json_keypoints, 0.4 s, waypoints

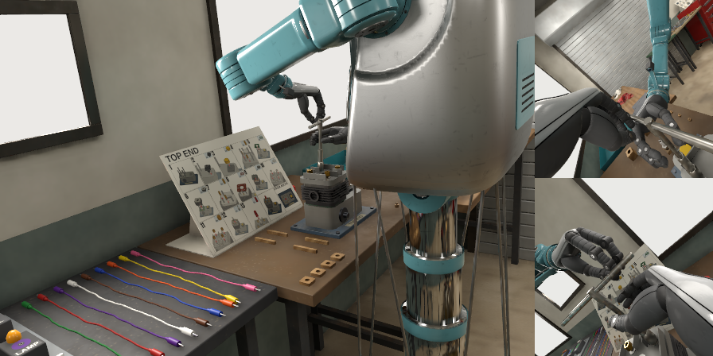R 370 -162 243, 21 98 0, 98 -21 0, 24, tips 15 27 125, 21 66 125, 5 66 125. L 394 -193 295, -10 -33 -94, 26 90 -34, 4, tips 15 -37 124, 24 -56 126, 6 -56 125. Base. Camera -313 937 498, 61 -75 -26, -79 -60 -10
{"right": {"points": [344.8, -279.6, 243.0, 348.2, -157.6, 243.4, 391.2, -166.8, 243.2], "thumb": [15.1, 26.9, 124.7], "index": [20.9, 65.8, 125.3], "middle": [4.5, 65.8, 125.1]}, "left": {"points": [405.7, -153.5, 408.1, 397.2, -182.1, 291.2, 391.1, -203.5, 299.3], "thumb": [15.5, -37.3, 124.2], "index": [24.1, -55.7, 125.6], "middle": [6.3, -56.2, 125.2]}, "base": [0.0, 0.0, 0.000]}

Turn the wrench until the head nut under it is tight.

{"right": {"points": [344.8, -278.9, 244.0, 348.6, -157.0, 243.7, 390.7, -166.0, 243.9], "thumb": [15.2, 26.9, 124.7], "index": [20.9, 66.0, 125.4], "middle": [4.7, 65.6, 125.1]}, "left": {"points": [337.9, -123.5, 407.8, 329.7, -152.3, 290.9, 323.6, -174.1, 299.2], "thumb": [15.5, -37.0, 124.3], "index": [24.5, -55.9, 125.4], "middle": [6.1, -56.8, 125.6]}, "base": [-0.1, -0.7, 0.000]}
